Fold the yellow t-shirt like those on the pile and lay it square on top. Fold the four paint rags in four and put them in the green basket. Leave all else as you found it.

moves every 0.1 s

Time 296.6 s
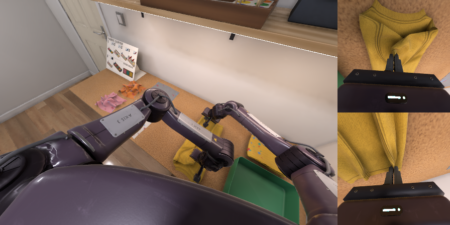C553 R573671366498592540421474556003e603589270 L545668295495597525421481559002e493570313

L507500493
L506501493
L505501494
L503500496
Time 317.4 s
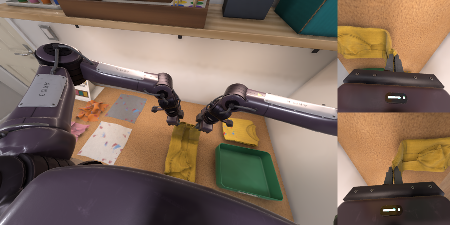C553 R545636330482596519476515404004e615549275 L519636336525596507521487597003e432542327

B483499500
B467498501
B454498501
B447498501
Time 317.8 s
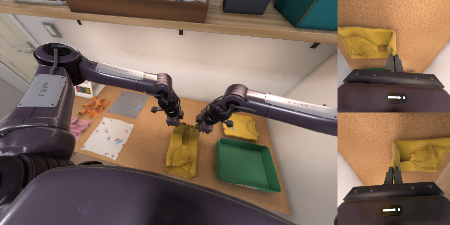C553 R544637328482597519476514404004e614549269 L519637334525597507522488597003e430541321

B448498500
B455498501
B468499501
B484499500
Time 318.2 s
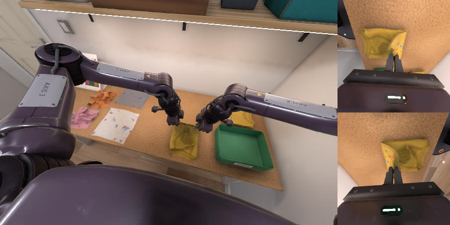C552 R545636331482596520476515404004e616550278 L520636337526596508521486597003e433542330

hold
hold
hold
hold
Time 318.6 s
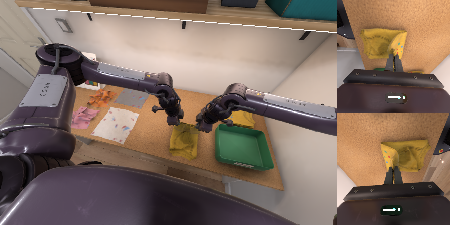C553 R545637330482597519476514404004e615550275 L519637336525597507521488597003e432542326

hold
hold
hold
hold
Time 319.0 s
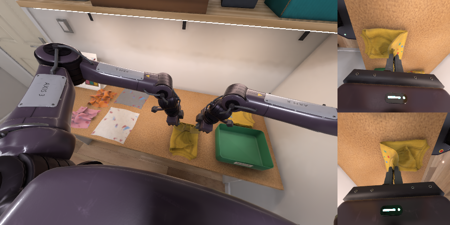C553 R545636330482596520476515404004e616549276 L519636336526596507521487597003e432542327

hold
hold
hold
R499500497 L499500497
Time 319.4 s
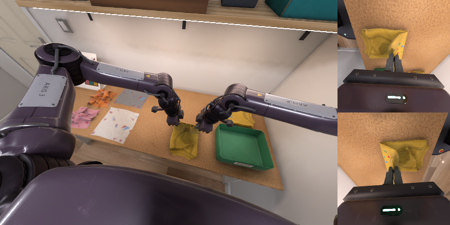C553 R545636330482596519476515404004e615549275 L519636336525596507521487597003e432542327

R499502496 L499502496
R499506494 L498506494
R499509491 L498509492
R498512488 L498512489
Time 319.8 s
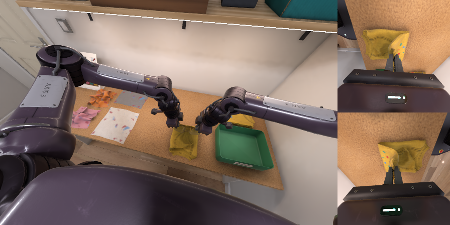C553 R544639328482596519476515404004e616551275 L519639334525596507521487597003e432543327

R498515486 L497515486
R497518484 L497518485
R497520484 L496520484
R497522485 L496522485
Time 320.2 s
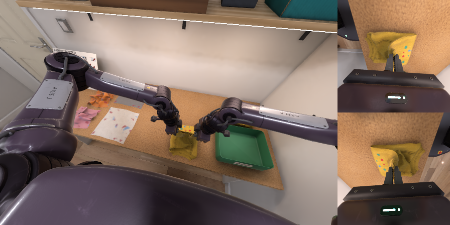C553 R543647321482596519476515404004e617556273 L517647328525596507521487597003e432548327

R497523486 L497523486
R497523486 L497523487e505510501
R498523487 L497523488e505510501
R498521489 L498521489
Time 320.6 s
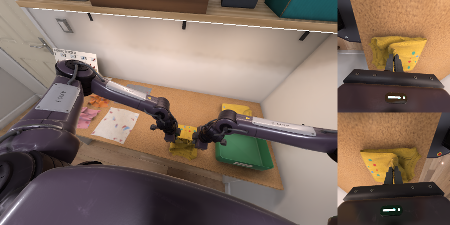C553 R542658316482596519476515404004e616561272 L516658322525596507521487597003e434554327

R498520490e497508501 L497519490
R498516493 L497516493
R498512495 L498513495
R499508496 L499508497
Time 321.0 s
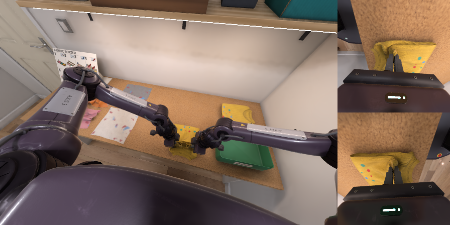C553 R541665313482596519476515404004e615565272 L515665319526596507521487597003e435559327

R500504497 L499504497
R500501498
R500500499
hold
hold
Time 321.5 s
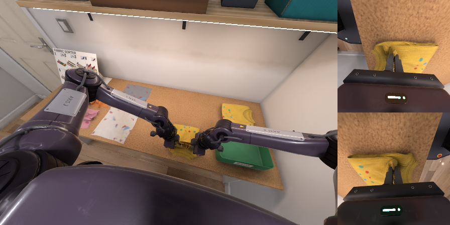C553 R541667312482596519476515404004e615566272 L515666319525596507521487597003e435559327

R499500498500501500500 L500500498
R499500496 L499501497501501500500
R499501494500501500500 L499501496501502500500
R499501493500502500500 L499502495501502501500
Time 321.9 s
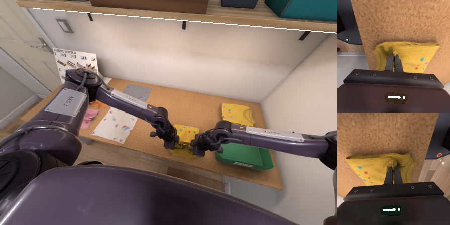C553 R541667311482596519474514405004e615566272 L515667318525596508523486596003e435560327

R499501495500502500500 L499502495
R500501496 L499501497500501500500
hold
hold
